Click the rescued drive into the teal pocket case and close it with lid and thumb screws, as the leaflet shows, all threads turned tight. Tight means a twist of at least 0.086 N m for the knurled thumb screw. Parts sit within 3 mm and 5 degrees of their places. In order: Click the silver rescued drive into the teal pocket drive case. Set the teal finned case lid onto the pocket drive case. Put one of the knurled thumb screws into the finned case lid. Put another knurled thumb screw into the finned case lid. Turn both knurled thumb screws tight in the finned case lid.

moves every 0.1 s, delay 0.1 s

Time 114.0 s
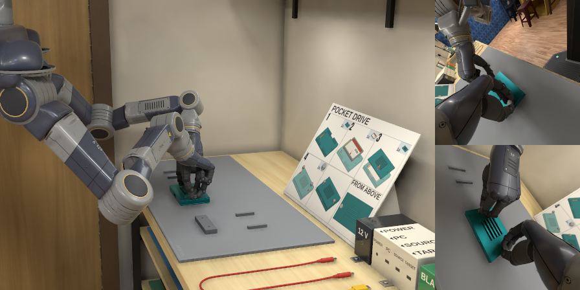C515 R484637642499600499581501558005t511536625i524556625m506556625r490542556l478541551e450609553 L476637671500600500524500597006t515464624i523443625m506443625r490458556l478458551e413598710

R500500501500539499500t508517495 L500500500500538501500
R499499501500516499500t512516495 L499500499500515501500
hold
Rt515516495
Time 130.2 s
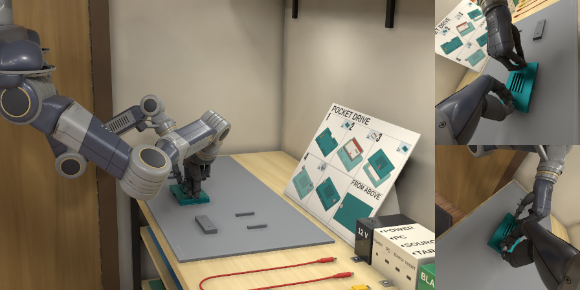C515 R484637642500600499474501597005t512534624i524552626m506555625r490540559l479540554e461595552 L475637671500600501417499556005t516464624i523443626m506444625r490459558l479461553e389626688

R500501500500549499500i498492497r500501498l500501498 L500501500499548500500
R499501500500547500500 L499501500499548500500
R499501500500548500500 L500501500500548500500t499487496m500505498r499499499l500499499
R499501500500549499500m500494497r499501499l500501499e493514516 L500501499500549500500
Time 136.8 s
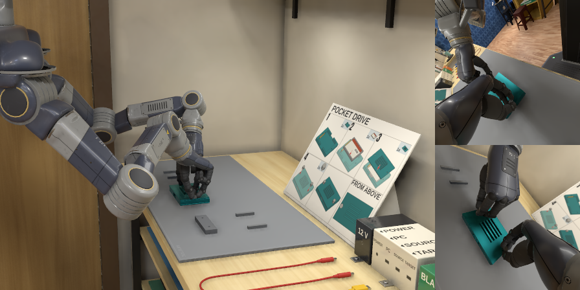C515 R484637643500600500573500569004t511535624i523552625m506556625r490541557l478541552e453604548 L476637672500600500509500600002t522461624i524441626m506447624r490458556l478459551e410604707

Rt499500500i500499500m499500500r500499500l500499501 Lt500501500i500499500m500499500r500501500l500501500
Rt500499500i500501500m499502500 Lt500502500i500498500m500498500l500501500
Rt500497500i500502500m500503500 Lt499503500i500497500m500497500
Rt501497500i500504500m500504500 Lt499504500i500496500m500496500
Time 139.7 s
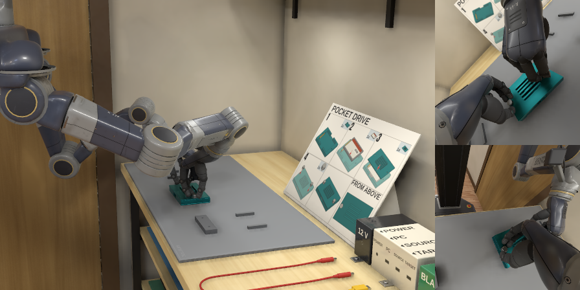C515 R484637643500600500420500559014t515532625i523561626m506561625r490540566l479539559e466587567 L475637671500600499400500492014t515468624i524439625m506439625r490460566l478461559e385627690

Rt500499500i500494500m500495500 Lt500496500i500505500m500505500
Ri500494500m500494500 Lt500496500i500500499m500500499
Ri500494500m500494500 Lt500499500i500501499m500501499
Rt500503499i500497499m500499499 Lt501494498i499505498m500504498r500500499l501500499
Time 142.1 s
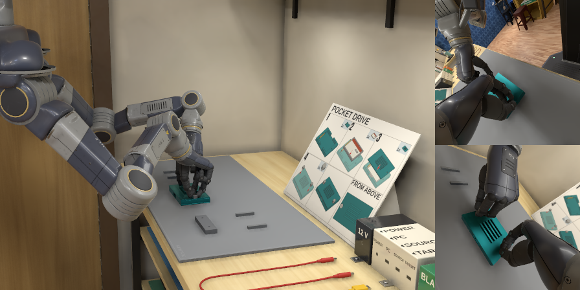C515 R484637643501600501572499569002t518536624i523547623m508557626r490542556l478542551e453605549 L476637672500600499509501600000t524460623i524441626m505450623r490457556l478458551e409604708

Rt492497499i501504500m499504500 Lt499504500i500497500m500497500
Rt495497499i501505500m499504500 Lt499505500i500496500m500495500
Rt500492500i502514501m500508500r500499504l500499503 Lt495509501i500494500m500486502r500501504l500501503
Rt503493501i501518501m500508500r499499504 Lt494507501i499494499m501483502
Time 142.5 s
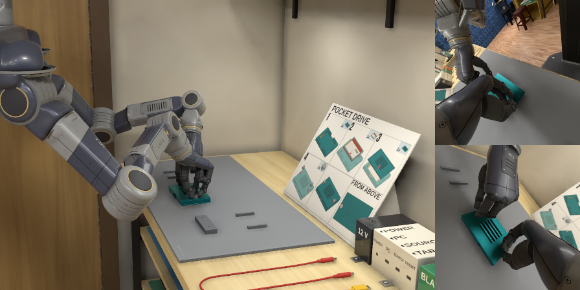C515 R484637643501600501573499569010t510532623i524552623m506561625r491542556l478542551e453605549 L476637672499600500509500600006t524464623i524438625m505448622r490458556l478458551e409604708

Rt504497501i499515501r500497505l500498506 Lt494505501i499495500m501482503r499499505l501502506
Rt503501501i499505501r500499505 Lt495503501i499496500m501494501r500501505
R499499499500499500500r500499504l500500503 L500500499500499500500m500501501l500500503
R499499499499484501500t502505500i500501501m499500500r500501504l501499503 L499500499500484500500r500501503l500500502e487507503
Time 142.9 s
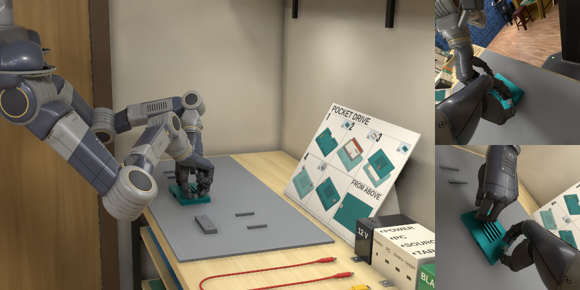C515 R484637643501600500572499569026t513527624i524567625m506568625r491540563l478540557e453605549 L475637672499600500509500600024t517471624i523432625m506432625r490459563l479461557e409604707

R499499500499464501500t502510498i499499500m500495499r500501500l501500500 L499499499500464500500i501499500m500502500r500500502l500500502
R499499500500455500500t502510498i499498499r500500497l501501498 L499499500501455500500i501500500m500501500r500500502
R499500499501454500500t501508498i500497499m500494499r500500497l501500497 L499499500500454499500i501503500
R500499499501454501500t500494501i501499500m500501500r499500502l500500502 L499499499500454499500
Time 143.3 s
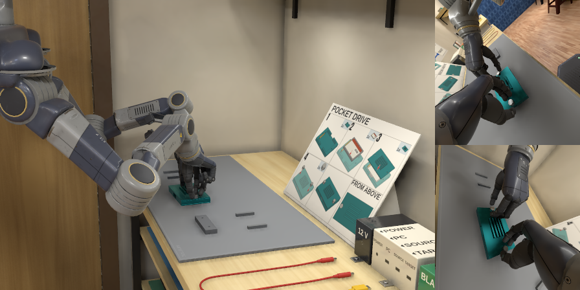C515 R484637642500600499528501596015t515535623i523565625m506564624r491540563l479540557e457598544 L475637671499600500458499591024t516472624i524432625m506435625r490460566l478461559e395615706

R500499500501452501500t499491502i501500501m500502501l500500502 L499499499500453500500
R500499500501450500500t499489502r500500502l500500502 L499500499500452500500
R499499500500448500500t500496501r500500502l500499501 L499500499500449500500
R499500500500446500500t500501500r500500501l500499501 L499499499501446500500
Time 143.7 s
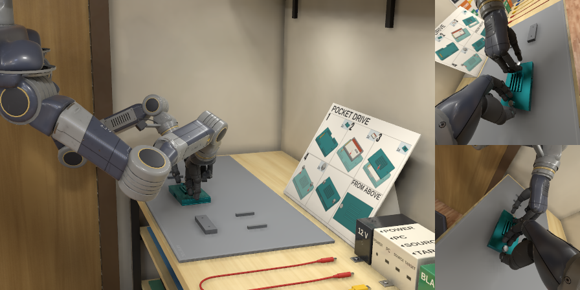C515 R485637642500600499456501590023t515527625i524565625m506565625r490540565l479540559e463592556 L475637671500600499408500539022t516472624i524434625m506435625r490460566l478461559e386624695

R499499501501459501500 L499499499501459500500e501506486
R499499500501481501500 L499499499500481499500
hold
hold
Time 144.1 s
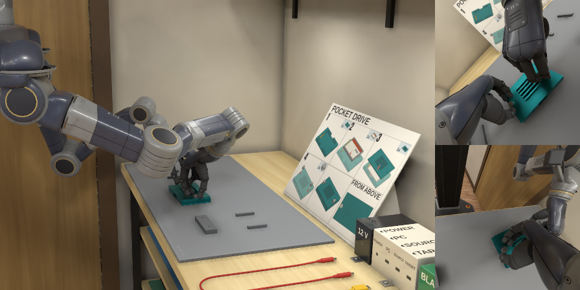C515 R485636643499600501419499559022t515528625i524565625m506565625r490540566l478539559e466587567 L475637671501600499400501492022t515472624i524434625m506435625r490460566l478461559e385626691

hold
hold
R499501501t500506500i500495500m500495500 L497501499t500495500i500504500m500504500
R500501501 L496501499
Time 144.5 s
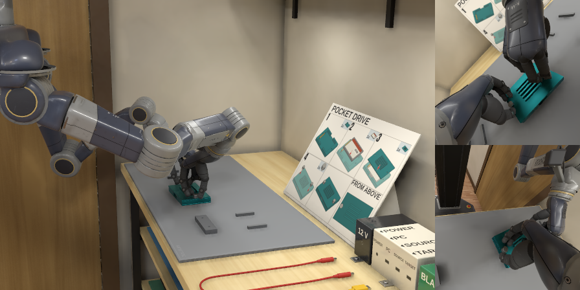C515 R485637643499600500420499559020t515529625i524564625m506564625r490540566l478539559e466587567 L475637671501600499400501492020t515471624i524435625m506436625r490460566l478461559e385626691

Rt500506500i500495500m500495500 L496501499i500504500m500505500
Rt500500499i500494500m500495500 Lt500495500i500504500m500505500
Ri500494500m500495500 Lt500496500i500504500m500505500
Ri500494500m500495500 Lt500495500i500504500m501500500
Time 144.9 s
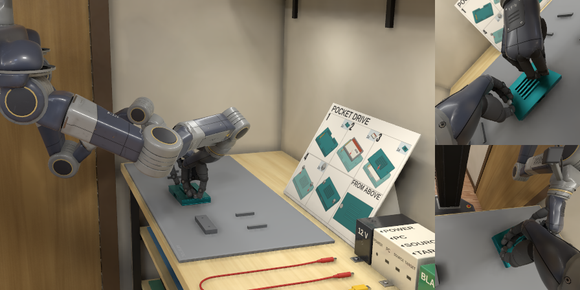C515 R485636643499600500420499559011t515531624i524558626m506557625r490540566l478539559e466587567 L474637671501600499400501492010t515466625i524440625m506441626r490460566l478461559e384626691

Ri499493500m500495500 Lt500495500i500505500m500499500
Rm500495500 L499501500t500498499i499500500m500501499
Rt500504499i499497498m500498499 Lt500493497i499503499m499506498r500500499
Rt501512497i499496497m499496497r500500498l501501498 Lt501486495i498506497m499510496r500500497l501500498
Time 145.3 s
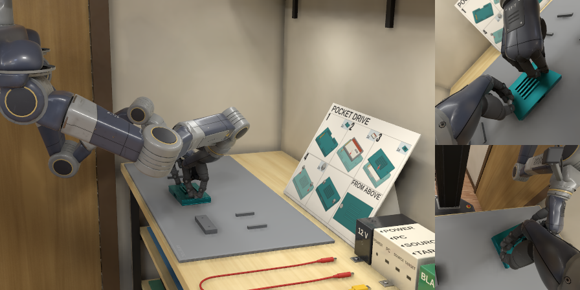C515 R485636643499600501420499559008t515530624i524553627m506554626r490540566l478539559e466587567 L474637671501600499400501492008t515464625i524441626m506440626r490460566l478461559e385626691

Rt502519494i498493496m499494495r500500497 Lt502482493i498509496m499511495
R500501499500504499500i498492496m499493495l501500497 L499500500500504501500m500509496r500500497l501499497
R499501499499524499500t502517494i498491496m500492496r500500497l501500498e496508475 L500501500501524501500r500500497
R499501499499545499500r500500497l500500498 L500501500500545500500t501483494r500500497l500500498
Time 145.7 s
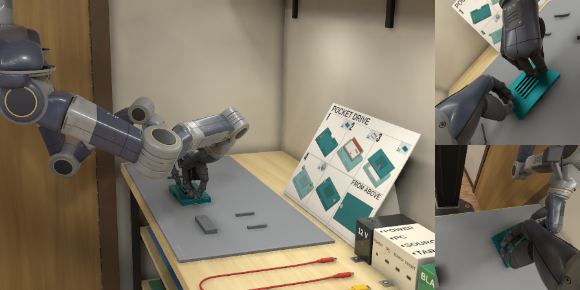C515 R485637643500600500430500571005t514534623i524553625m506554624r490540563l479539557e465589562 L474637671499600500400499508005t517462624i524442625m506443625r490460562l479460556e385625693

R499500499500553500500i498492497l500500498 L500500499500552500500i498509497m500507497r500500497l500500498
R499500499501552500500i498493498m499490496r500500497l500500498e484517462 L500500499500552500500
R499500499501549500500t507516495m499489495l500501498 L500500499499549500500t495484494m500504498r500499497l500499498
R499500499500546500500t510516495i498495498m499490496r500501497l500501498 L500500499499546500500t493485494i499510497l500499498
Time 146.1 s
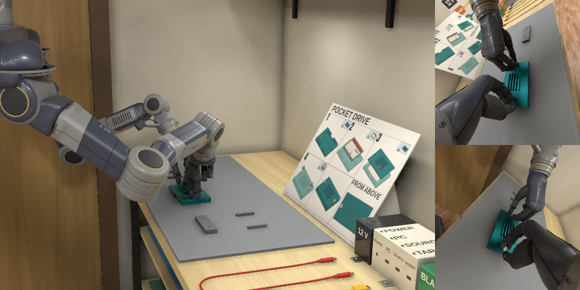C515 R485637643500600500490500600003t509535623i524550624m507556625r490540560l479540554e460595549 L475637672500600501428499569002t522461624i523440625m506447624r490460560l479460554e389620702

R499500499500545500500 L500501499500545500500t490485494m500501499l500499498
R499501499500546500500t513516495i499497498m498487494r500501498l500501498 L500501499500545500500t489486494r500499498l500499498
R499501500500546500500i499498499m498488494r500501498 L500500499500545500500
R500501499500534499500i499499500m498486493e497510514 L500500499500534500500t486488495m501498501r499499499
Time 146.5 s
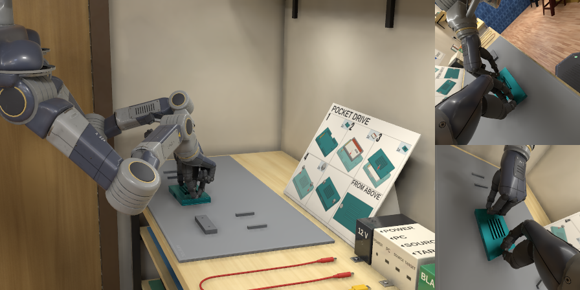C515 R484636643500600500562500578002t513535623i523547623m507558626r490541557l478541552e455602546 L475637672500600500496500600000t524458623i524440625m505450622r490459557l478458551e406606708

R500501499500516499500t509515495m499484492r500501499 L499500498500516500500
Rt502512496i499496498r499502499 Li498513495m501495502r499498499
hold
hold
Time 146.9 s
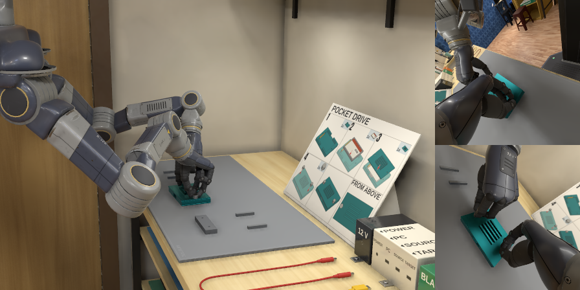C515 R485637643500600501573499569000t520537623i523548624m508556625r490543556l478541551e454603548 L475637671500600499510501600000t524457623i525440626m505450622r490458556l478458551e409604708

Rt498513496i499495498
Rt498512496 L499500500t489491496m501496503
Rt499506498i499498499m498494497 Lt493496498i498506498m500498501
Rt500500499i500501500m500501500 Lt500501500i500499500m500500499
Rt500498500i500502500m500502500 Lt500502500i500498500m500498500
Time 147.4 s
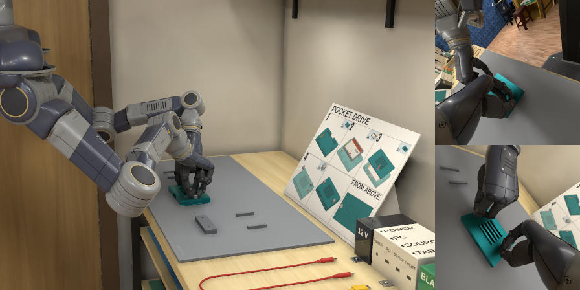C515 R484637643500600500573500569001t520536623i523548624m508556625r489543556l478542551e455603548 L475637671500600500510500600000t524457622i525440626m505449622r490457556l478458551e409604708

Rt500497500i500503500m501503500 Lt500503500i500497500m500497500
Rt500496500i500504500m501503500 Lt499504500i500497500m500495501
Rt498492501i502513501m500509500r500498502l500500502 Lt496510501i500494500m500489502r500502502l500501502
Rt496491501i501513501m500510500r501497504l501497503 Lt494510502i499494500m501486504r500501504
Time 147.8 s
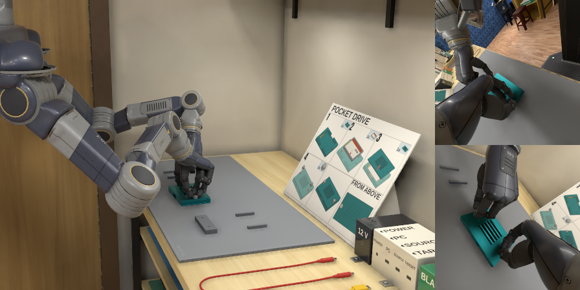C515 R485637643500600500573500569007t520533623i523552624m509558625r489543556l478542551e454603548 L475637671500600500510500600003t524461623i526437625m505448621r490457556l478458551e409604708

Rt496495501m498510500r500498507l501498505 Lt493509502i499495500m501484505r501503505l501502506
Rt497500501i500505501m497506500l500499502 Lt495505501i498498500m502487504r500501506l501501503
Rt497501501i500502501m498501501r500500503l500500502 Lt497503500m501498501
R499500500500488500500m499497500r500500502l500500502 L499500499500488500500t498501500i499500500m500502500r500500504l501501503
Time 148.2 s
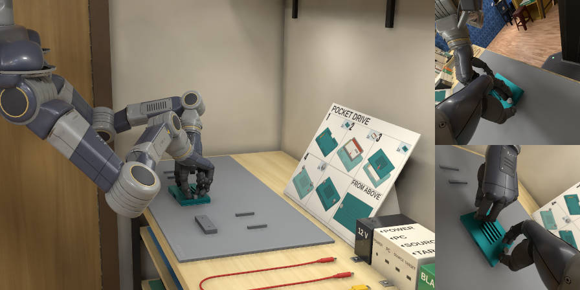C515 R484637643500600500573500569025t517527624i524564625m506569625r490541563l478540556e455603548 L475637671500600500510500600024t517471624i524431625m506432625r490460562l479460556e409604708

R499500499500469500500t497501500r500500502 L499500499500469500500i500503500r500500502e476517502
R500500498500458500500r500500502 L499499500501457500500m500503500r500500502
R500500499500455500500r500500502l501500502 L499499500500455500500i500503500l500500502
R500499499500455500500 L499499499500456499500r500500501l500500501
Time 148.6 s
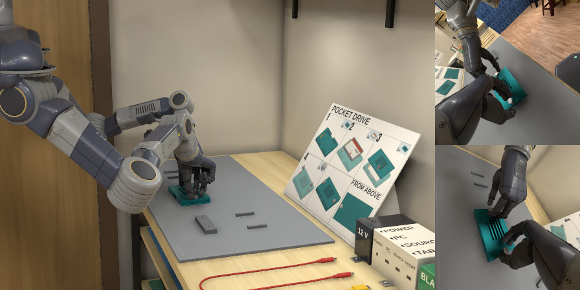C515 R484637643500600499541501591022t514529625i524565625m506566625r490541564l478539558e456598544 L475637671499600500471500596022t515471625i524434625m506434625r490460565l479461559e400610708

R500500499500455501500t501500500i500501500 L499500499500455500500m500499500
R500500500501453501500 L499500499500453500500m500499500
R499500500501449500500 L499499499500450500500
R499500500500446500500 L499500500500447500500
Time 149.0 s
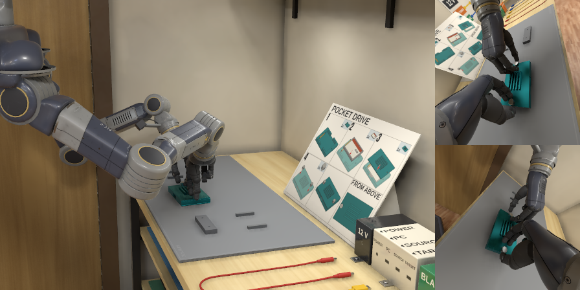C515 R485637642500600499464501593022t515529625i524565625m506566625r490540566l479539559e463591554 L475637671500600500411500546021t515471625i523435625m507435625r490460566l479461559e386623697

R499499500500451500500 L500499500501452500500
R499499501501472500500m501500501 L500499499501472499500
R499499500500491500500e503492510
hold
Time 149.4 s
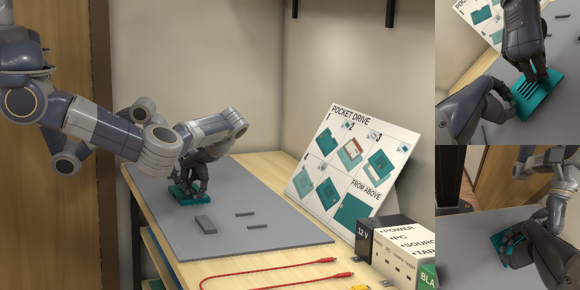C515 R485636643500600501420500560022t515529625i524566625m506565625r490540566l479539559e466586566 L475637671501600499400501493021t515471625i523435625m507435625r490460566l479461559e385626691

hold
R500501498t500506500i500495500m500494500 L497500498500500501500t500495500i500505500m500505500e501498504
R500501497 L495501496
R499501497i500495500m499494500 Lt500495500i500505500m500505500
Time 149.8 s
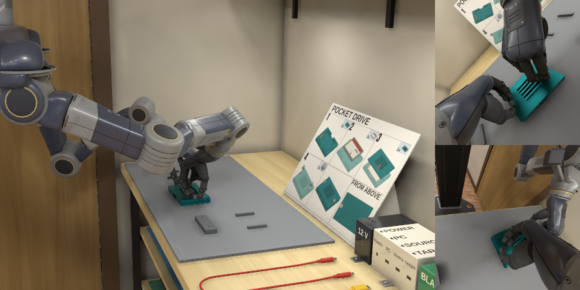C515 R485637642500600500419500559017t515531625i524563626m507562625r490540566l479539559e467585566 L475637670500600500400500492017t515469625i524437625m507437625r490460566l479461559e385626692

Rt500501500i500495500m499494500 Lt500495500i500505500m500505500
Ri500495500m500495500 Lt500495500i500505500m500505500
Ri500495500m500495500 Lt500495500i500500499m500503500
Ri500494500m500499500 Lt500498499i500502499
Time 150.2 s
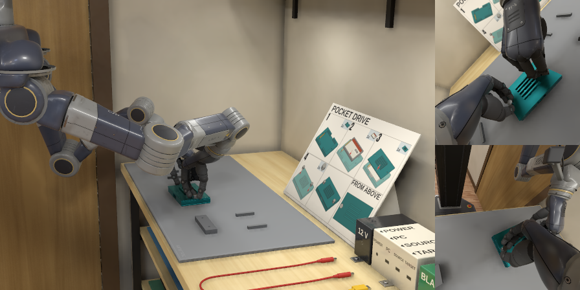C515 R485637642500600500419500559010t514532625i524558626m506556626r490540566l479539559e467585566 L474637670500600500400500492009t515465625i524441626m507441626r490460566l479461559e385626692

Ri500494500 Lt501491497i499505498m499504498r500500499l500500499
Rt501506499i499498499m500498499 Lt501485494i498510497m499508496r500500497l500500497
Rt502514496i498496497m500494497r500500498l500500499 Lt502484494m499508496l501500497
Rt503520493i498493496m499491496r500500497l500500497 Lm500508496r500500497
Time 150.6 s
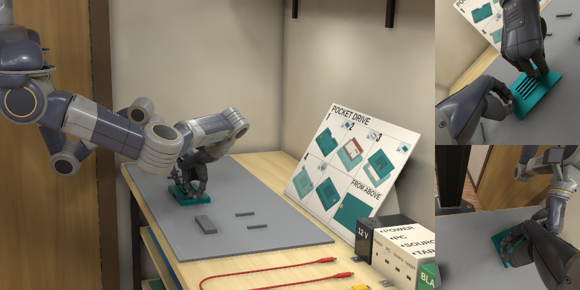C515 R485636642500600500419500559008t514532625i524555626m506555626r490540566l479539559e467585566 L474637670500600500400500492006t515463624i524442625m506443625r490460564l479461558e385626692

R500501499500504500500t503521492i498491496m499491495l501500497 L499500500500504500500r500500497l501499497
R499501499500524499500t503520493r500500497 L499501500500524500500t502484494i498509497
R499501499499546499500t503519493i497490496r500500497l501501498 L499501500500545500500r500500497
R499501499500553500500m500491496l500501498e485518455 L499501499500552500500t500483494i498510497r500499497l500500498
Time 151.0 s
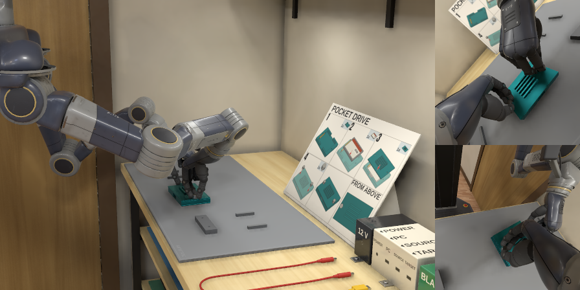C515 R485637642500600499437501577004t513535624i524554625m506554625r490540562l479539556e464590556 L474637670500600500401500517005t517463624i523442625m506444625r490460561l479460554e385624696

R499500500501552500500t506518494i498492497r500500497l500500498 L499501498500552500500t498483494l500500498
R499500500500549500500t509518494l500500498e482521475 L498501498500550500500t496483493r500499497
R499500500500547500500t511518494i498494498r500501497l500501498 L498501498500548501500t493484493m500503498l500499498
R500500500500547499500t513519494m499488495l500501498 L498501498500547501500
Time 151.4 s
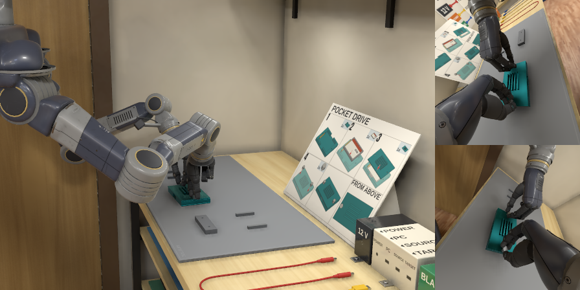C515 R484637642499600500508501600002t507536623i524551624m506555625r490540559l479540553e457598544 L474637671500600500440500580002t522461624i523440626m506447624r490459558l479460552e394615707

R499500500500547499500 L498501499500547501500t490485494i499512496m500501499r499499499
R498500500500546500500t515518494i498493497m499491496r500501498l500501499 L498501499500547500500
R498500500500532500500 L498501499500533500500t487486494m500498501r500498499l500499500
R498499501500514499500t516517494i498491496m500497498l500501499 L498501499500514501500i497514495m501496503
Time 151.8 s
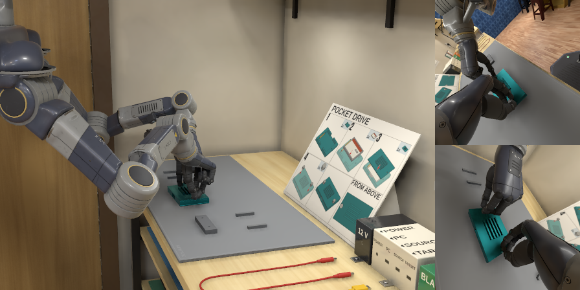C515 R485637641499600500568500573000t507537623i523553625m506549623r490542557l478541552e453604547 L475637671500600500503500600000t524459623i524441626m505451621r490458556l478459551e407605709

hold
L498501498500501500500
Rt513516495i498492497r500501500 Lt492489496i498513495
Rt506507498i499496498m500498499 Lt494495498i499506498m500498501
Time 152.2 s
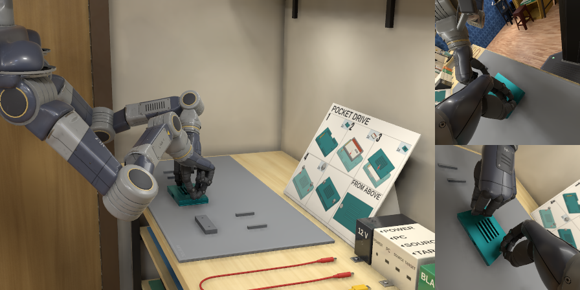C515 R485637641500600500573500568000t509537623i524553625m506549623r490542556l478542551e453604547 L474637671500600500509500600000t524459623i525441626m505451622r490457556l478458551e408604709

Rt500499500i500501500m499500500r500499500 Lt500501500i500499500m500499500
Rt500498500i500502500m500502500r500499500 Lt499502500i499498500m500498500
Rt501497500i500503500m500504500 Lt499503500i500496500m500496501
Rt502497500i500504500m500505500 Lt498503500i500495500m500494501
Rt504491500i500510500m500513501r500499502l500499501 Lt496511501i500490500m500484503r500501502l500501501
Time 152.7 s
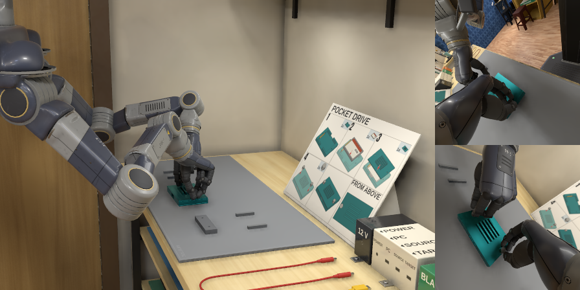C515 R485637642500600500573500569005t507534623i524556625m506552623r490542556l478542551e453604548 L474637671500600500510500600002t524462623i524439626m505451621r490457556l478458551e408604709

Rt507487501i500512501m500516502r500499506l501498505 Lt493514501i500489500m501477504r500502506l500501503
Rt509487501i500510501r500499505l500498504 Lt493511501i499490499m501476504r500501505l500501503
Rt505495500m500507501l501498504 L499500499m501490502r500501503l501502506
Rt502502500r500500502l501498503 Lt497501500m500498501r500500502l500501503
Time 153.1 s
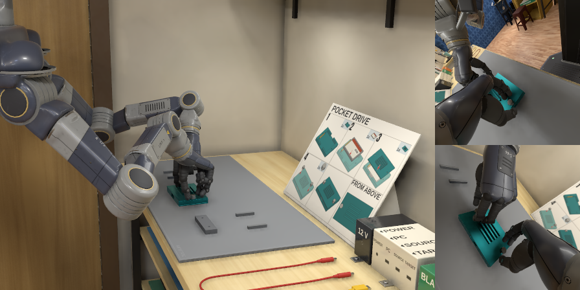C515 R484637642500600500573500569033t516520624i524568626m506568625r490540561l478540555e453604548 L474637671500600500510500600032t517475624i523427625m506430624r490459561l478460555e408604709

Rm500501500r500500502l501499503 Li500502500m500499502l500500503
Lt499500500i500504501m500499502r500500502l500500502
R499493499i500501500r500500502 L499493499r500500502l501501502
R500483499r500500502l500500501 L499483500l501500501e504491505
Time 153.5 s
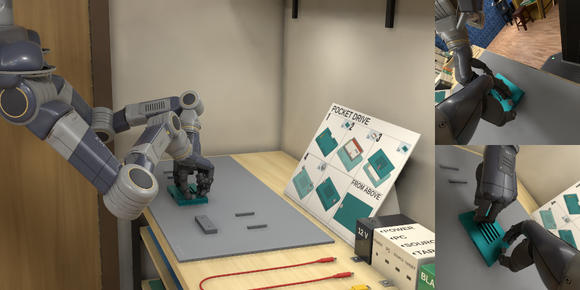C515 R484636642500600500573500569030t516524624i524569626m506569625r491540564l479538558e454604548 L474636670500600500510500600031t515476624i523429626m506430626r490459563l478461558e408604709

R501473495l500500501 L498473505m500501500r499500502l501500501
R503466489r500500502 L495466511
R502468487l500501501 L495468511m500501499
R502475489 L496475509r500501501e503486509
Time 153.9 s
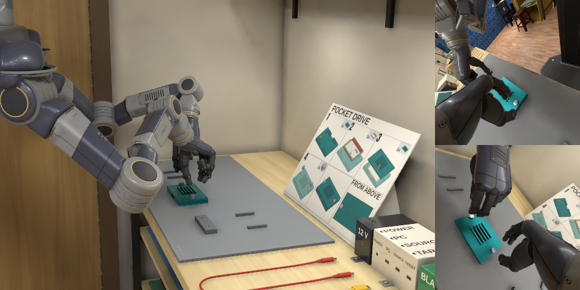C515 R486623638501600500573500569030t516524624i524569626m506569625r491540566l479539559e457599547 L473623674500600500510500600030t515476624i523430626m506430626r490459565l479461559e410599712

R501485493 L497485505e501488508
L498494502
hold
hold
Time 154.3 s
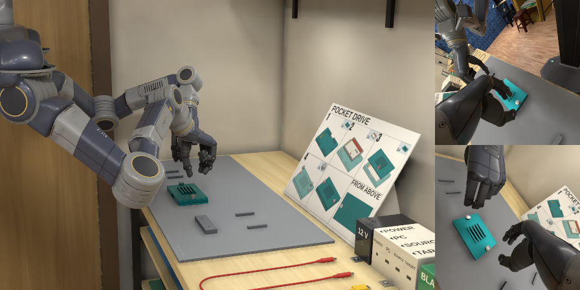C515 R486619636500600500573500569030t516524624i524569626m506569625r491540566l479539560e458597546 L473619676500600500510500600030t515476624i523430626m506430625r490460566l479461559e410596715

R499499500
hold
hold
hold
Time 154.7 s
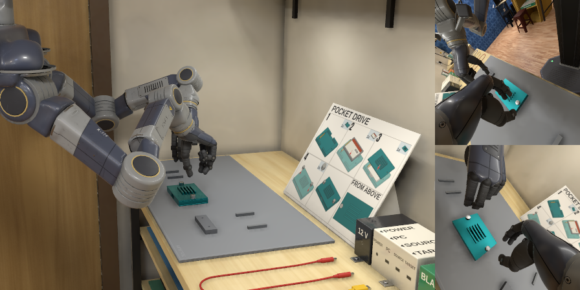C515 R486619637500600500573500569030t516524624i524569626m506569625r491540566l479539560e458597546 L473619675500600500510500600030t515476624i523430626m506430625r490460566l479461559e410596715

hold
hold
hold
hold
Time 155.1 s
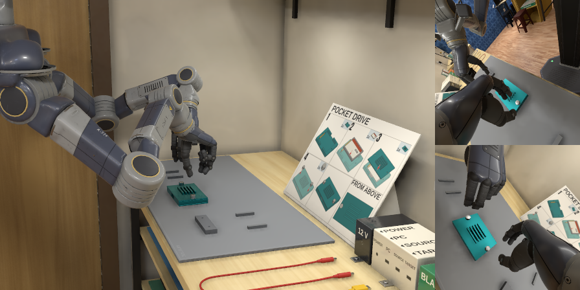C515 R486619637500600500573500569030t516524624i524569626m506569625r491540566l479539560e458597546 L473619675500600500510500600030t515476624i523430626m506430625r490460566l479461559e410596715

done
